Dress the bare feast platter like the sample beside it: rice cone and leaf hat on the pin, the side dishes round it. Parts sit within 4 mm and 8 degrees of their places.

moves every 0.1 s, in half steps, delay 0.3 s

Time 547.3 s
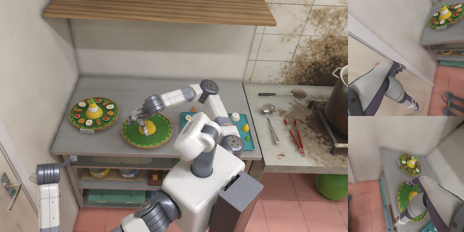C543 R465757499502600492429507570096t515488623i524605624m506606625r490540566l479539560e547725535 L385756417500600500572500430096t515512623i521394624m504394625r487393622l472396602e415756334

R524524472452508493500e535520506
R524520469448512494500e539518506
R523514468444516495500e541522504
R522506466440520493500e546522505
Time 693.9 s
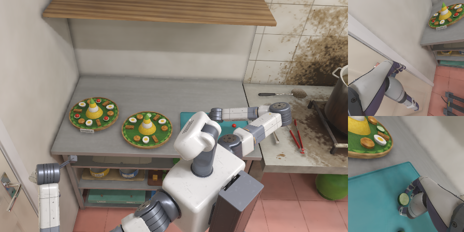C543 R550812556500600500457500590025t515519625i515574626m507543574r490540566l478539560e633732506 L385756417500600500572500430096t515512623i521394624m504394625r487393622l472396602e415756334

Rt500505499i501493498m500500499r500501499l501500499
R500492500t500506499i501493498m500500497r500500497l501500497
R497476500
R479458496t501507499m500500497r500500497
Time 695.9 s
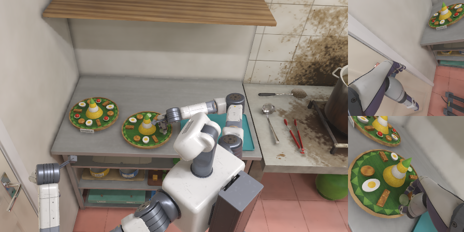C543 R493801542500600500457501590020t515521624i515568625m507544566r490541559l478540554e586744536 L384756417500600500572500430096t515512623i521394624m504394625r487393622l472396602e415756334

hold
R498514501
R498528501
R498534501
R498530501
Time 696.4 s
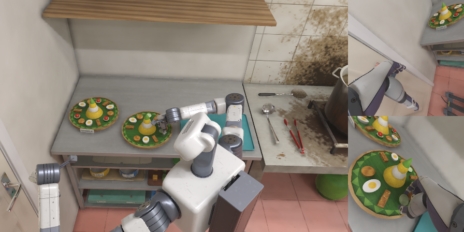C543 R492801542500600500457500590020t515521624i515568625m507544566r490541559l478540554e585744536 L385756417500600500572500430096t515512623i521394624m504394625r487393622l472396602e415756334

R499522498
R499516498
R500508500
hold
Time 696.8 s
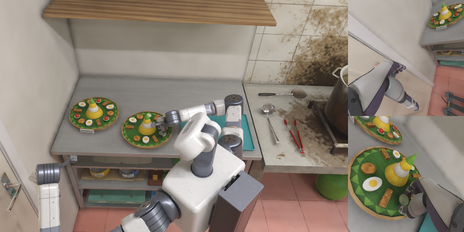C543 R492807542500600500457501590020t515521624i515568625m507544566r490541559l478540554e585747536 L385756417500600500572500430096t515512623i521394624m504394625r487393622l472396602e415756334

hold
hold
Rt500503500i500497500
Rt499500500i500499500
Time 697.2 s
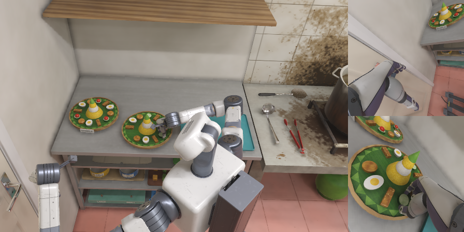C543 R492809542500600500456500590020t515521624i515568625m507544566r490541559l478540554e584748536 L385756417500600500572500430096t515512623i521394624m504394625r487393622l472396602e415756334

Rt500498500i500502500
Rt500496500i500504500
Rt500492500i500511500m500500502r500500502l500500501
Rm500500505r500499503l500500503
Rt500497500i500506500m499500506
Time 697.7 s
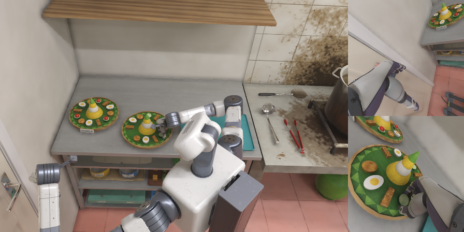C543 R492809542500600500457500590021t515520624i515569626m507544566r490541559l478540554e584748536 L385756417500600500572500430096t515512623i521394624m504394625r487393622l472396602e415756334

Rm499500505r500499503l500500503
Rm500500503r500500502
Rm500500502r500500502l500500502
R500492500r500500502
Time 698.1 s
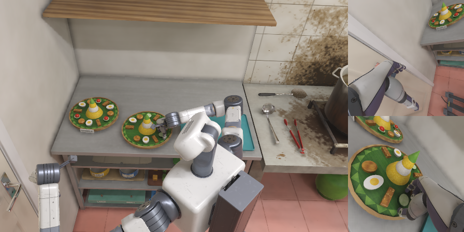C543 R492809542500600500457500590033t515513624i515579626m507543570r490540562l478540556e584748536 L385756417500600500572500430096t515512623i521394624m504394625r487393622l472396602e415756334

R500478500r500500502
R516466501l501499501
R544460499r500501501
R576464498500498500500
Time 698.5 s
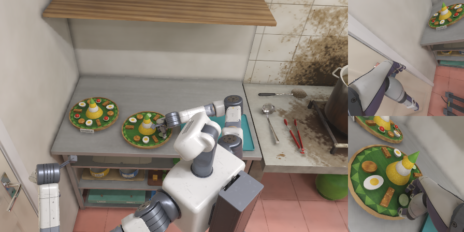C543 R492808542500600500457500590032t515514624i515579626m506543574r490539565l478540559e584748536 L385756417500600500572500430096t515512623i521394624m504394625r487393622l472396602e415756334

R598474497
R609486496500496500500
R611494494
R609498496500496500500
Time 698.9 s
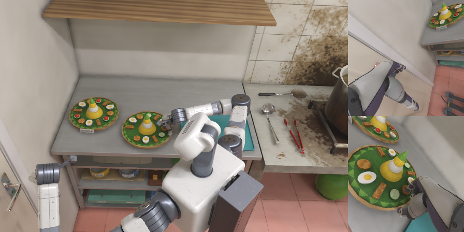C543 R502801542500600500456500590032t515514624i515579626m506543574r490540566l479539559e593744534 L384756417500600500572500430096t515512623i521394624m504394625r487393622l472396602e415756334

R609500496500496500500
R610504497499496498500
R610504497e595464406
R610506497500496500500e585468396
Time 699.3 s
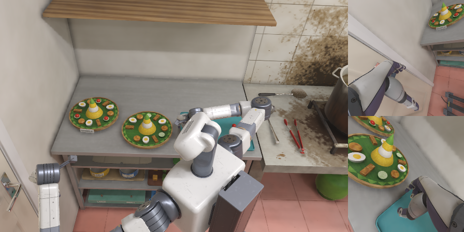C543 R523800541500600500454500589032t515514624i515579626m506543574r490540566l479539560e615739523 L385756417500600500572500430096t515512623i521394624m504394625r487393622l472396602e415756334

R609508496
R606512495500496500500
R602514496
R586514498500496500500
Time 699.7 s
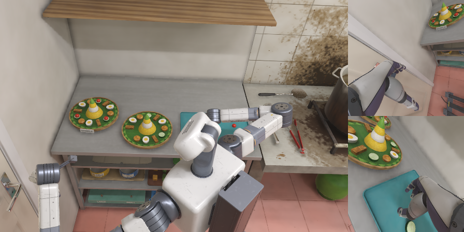C543 R545801541500600500452500588032t515514624i515579626m506543574r490540566l479539560e634732505 L385756417500600500572500430096t515512623i521394624m504394625r487393622l472396602e415756334

R562510499
R536508501
R516504501
R506502501
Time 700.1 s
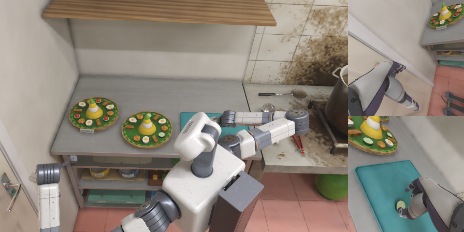C543 R563803540500600500450500586032t515514624i515579626m506543574r490540566l479539560e644724486 L385756417500600500572500430096t515512623i521394624m504394625r487393622l472396602e415756334

hold
hold
R499518498499498498500
R499534498
R500540500
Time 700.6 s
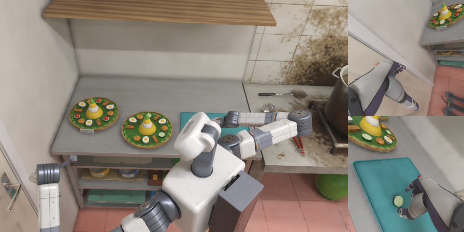C543 R567804540500600500450500586032t515514624i515579626m506543574r490540566l479539560e646722482 L385756417500600500572500430096t515512623i521394624m504394625r487393622l472396602e415756334

R500532500
R500524500
R500518500
hold
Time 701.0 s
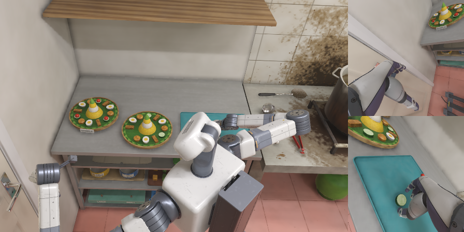C543 R567810540501600499449501586032t515514624i515579626m506543574r490540566l479539560e645723484 L385756417500600500572500430096t515512623i521394624m504394625r487393622l472396602e415756334

hold
hold
Rt500505500i500495500
hold
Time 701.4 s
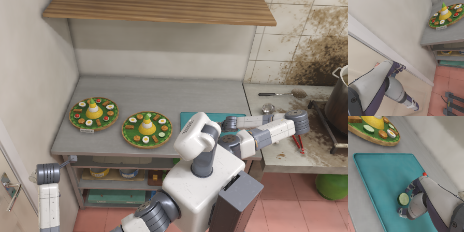C543 R567813540501600500449501586032t515514624i515579626m506543574r490540566l479539560e644725486 L385756417500600500572500430096t515512623i521394624m504394625r487393622l472396602e415756334

Rt500505500i500494500
Rt500504500i500494500
Rt500504500i500494500
Rt500504500i500493500
Rt500504500i500493500
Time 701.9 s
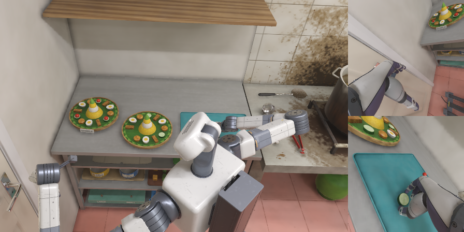C543 R566812540501600500449501586025t515519624i515574626m506543574r490540566l479539560e644725486 L385756417500600500572500430096t515512623i521394624m504394625r487393622l472396602e415756334

Rt500503499i501495499r500500499
R500498500t500506499i501493498m500500497r500500497l500500498
R498484497498500501500i501494498
R488468497t501509499i501492499m500500497r500500497l501500497e504494492
R457460492500494500500m500500497r500500497e497506512
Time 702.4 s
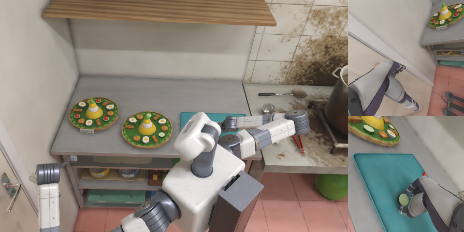C543 R566812540501600500449501586021t515521625i515569626m506543574r490540566l479539559e644725486 L385756417500600500572500430096t515512623i521394624m504394625r487393622l472396602e415756334

R420460490500488500500m500500497r500500497l501501498
R393466488500480500500
R383474488500476500500t500507499m500500497r500501498l500501498
R380482487500474500500
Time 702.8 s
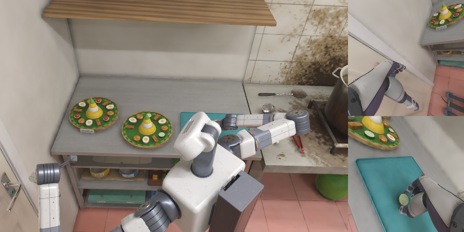C543 R563808539500600499448501585019t515522625i515569626m506543570r490540563l479539557e644725486 L385756417500600500572500430096t515512623i521394624m504394625r487393622l472396602e415756334

R380486487500476500500
R380488490501476502500
R380488490501476502500
R378490491500474500500
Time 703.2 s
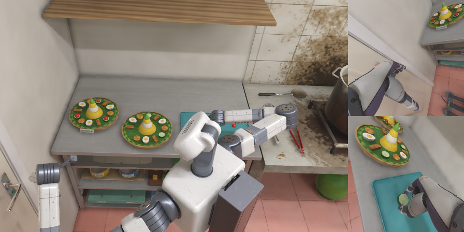C543 R542802537500600499436501577019t515522625i515568626m506544567r490541560l479540554e636730502 L385756417500600500572500430096t515512623i521394624m504394625r487393622l472396602e415756334

R380492493500474500500
R378494494500476503500
R379496496501476502500e390518560
R380496497500476500500e391514552
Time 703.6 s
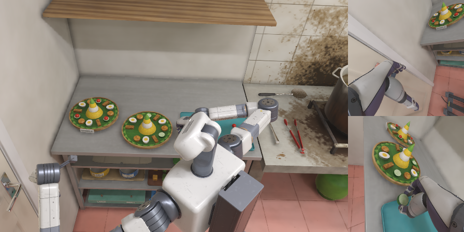C543 R518800534500600500424501565019t515522625i515568626m506543566r490541560l479540554e619737520 L385756417500600500572500430096t515512623i521394624m504394625r487393622l472396602e415756334

R380496500500476500500e387514542
R378498501500476500500e388514534
R378500504501474502500e389512526
R380502510501474502500e390510517
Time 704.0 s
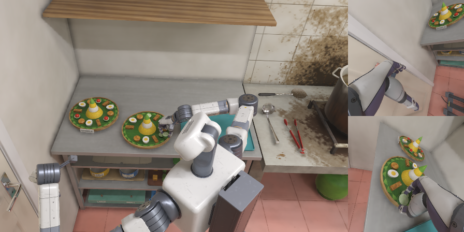C543 R495799533500600500414501551019t515522625i515568626m506543566r490541560l479540554e598742532 L385756417500600500572500430096t515512623i521394624m504394625r487393622l472396602e415756334

R381504514501476502500e390508510
R385506524501476502500
R397510532501476502500
R425510536500480503500
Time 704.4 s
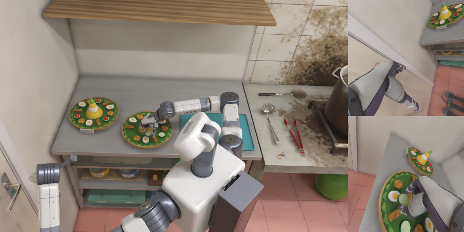C543 R471799534501600499407501536019t515522625i515568626m506543566r490541560l479540554e576744537 L385756417500600500572500430096t515512623i521394624m504394625r487393622l472396602e415756334

R455508534500484503500
R482506523500490500500
hold
R500502503
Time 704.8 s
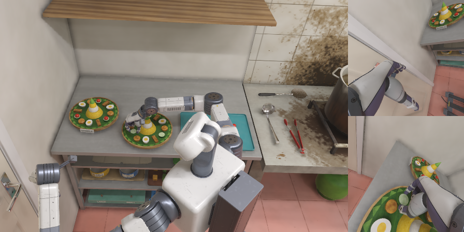C543 R451801539500600499402501521019t515522625i515568626m506543566r490541560l479540554e557746537 L384756417500600500572500430096t515512623i521394624m504394625r487393622l472396602e415756334

R500500500501500502500
hold
hold
R500514503
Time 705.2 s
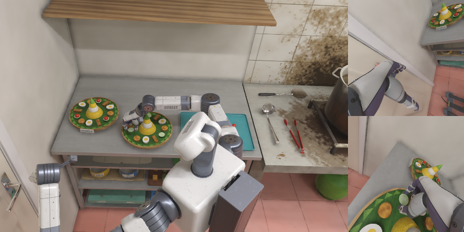C543 R448801542501600499401501516019t515522625i515568626m506543566r490541560l479540554e554747537 L385756417500600500572500430096t515512623i521394624m504394625r487393622l472396602e415756334

R498528504
R498536504
R498530501t501507499i500493498m500501500r500501499l500500499
R500522500
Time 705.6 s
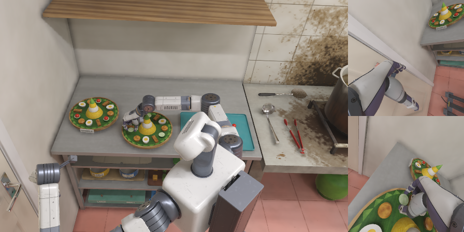C543 R448802542500600500401500516019t515522625i515568626m506543566r490541560l479540554e554747537 L385756417500600500572500430096t515512623i521394624m504394625r487393622l472396602e415756334

R500516500
R500510500
hold
hold
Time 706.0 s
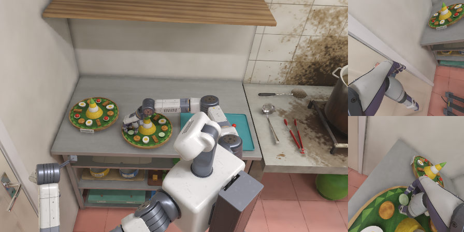C543 R448807543500600500401500516019t515522625i515568626m506544566r490541559l479541554e554750536 L385756417500600500572500430096t515512623i521394624m504394625r487393622l472396602e415756334

R500500500499500498500t501505499i501495499
Rt500502500i500498500
Rt500499500i500501500
Rt500497500i500503500
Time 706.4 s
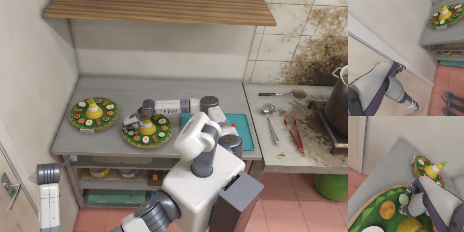C543 R448809543500600500401500516020t516522625i515568626m506544566r490542559l479540553e554750536 L385756417500600500572500430096t515512623i521394624m504394625r487393622l472396602e415756334

Rt500495500i500505500
Rt500490499i500512499m500500502r500499503l500499502
Rt499495500i500509500m500499505r500499505l501498503
Rm500500506l501498503
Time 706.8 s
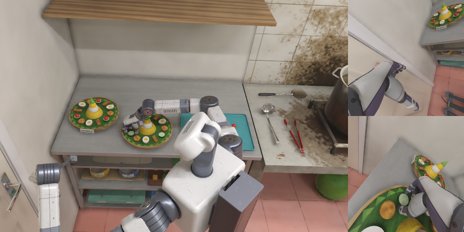C543 R448809543501600499401501516023t516519625i515571626m506544566r490542559l479540553e553750536 L385756417500600500572500430096t515512623i521394624m504394625r487393622l472396602e415756334

R500496500i501500500m500500505r500500504l501499503
R500484500t500501500m500500503l500500502e500486503
R502464499i500499500m500500502
R510438493l500500501
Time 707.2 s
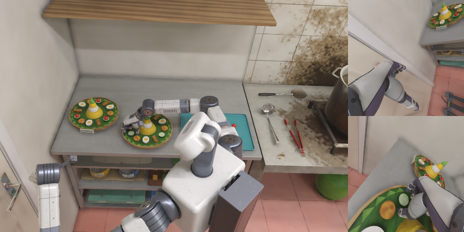C543 R448809543501600499401501516034t515513625i515580626m506544570r490541563l479539556e553750536 L385756417500600500572500430096t515512623i521394624m504394625r487393622l472396602e415756334

R522418486500498500500m500500501r500499501l500500501
R551420482
R577432480500496500500l500501501
R598452487500496500500e595472504
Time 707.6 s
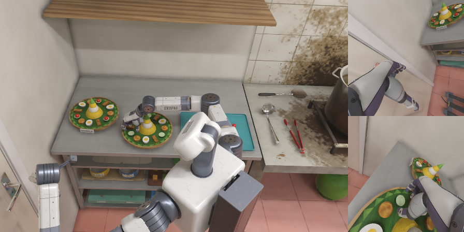C543 R449801542500600499401501516033t515514625i515579626m506544574r490541565l479538558e554747537 L384756417500600500572500430096t515512623i521394624m504394625r487393622l472396602e415756334

R609468498499496498500
R613486510499496498500
R613494520499494498500
R613504530
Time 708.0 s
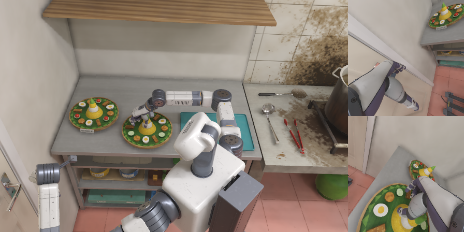C543 R464788539500600500401500514033t515514625i515579626m506544574r491540566l479539559e568741538 L385756417500600500572500430096t515512623i521394624m504394625r487393622l472396602e415756334

R610506537500496500500
R608512544500496500500
R603514548499494498500
R602518553
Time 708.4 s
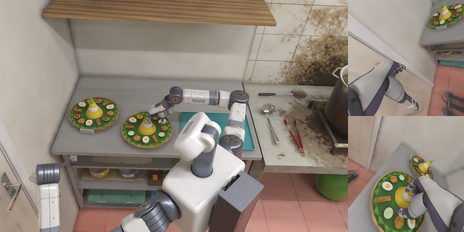C543 R486787543501600500401501511032t515514625i515579626m506544574r491540566l479539559e589740535 L385756417500600500572500430096t515512623i521394624m504394625r487393622l472396602e415756334

R599518556500496500500
R596522558500496500500
R596522561500496500500
R594524562500496500500
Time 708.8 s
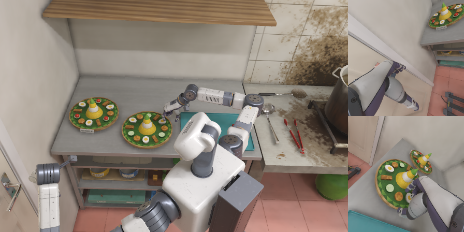C543 R506790553501600500400501508032t515514625i515579626m506544574r491540566l479539559e606739529 L385756417500600500572500430096t515512623i521394624m504394625r487393622l472396602e415756334

R594524565500496500500
R590524567500496500500
R590526567499496498500
R589526568502496499500
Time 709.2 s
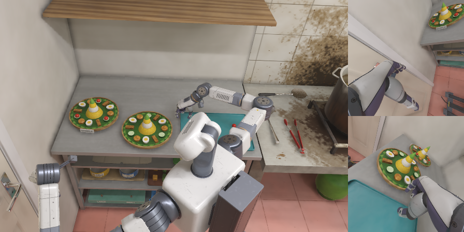C543 R523794563500600500400500505032t515514625i515579626m506544574r491540566l479539559e616738523 L385756417500600500572500430096t515512623i521394624m504394625r487393622l472396602e415756334

R589526568502494499500
R584524569
R578524564500496500500
R560518550500496500500e484502515
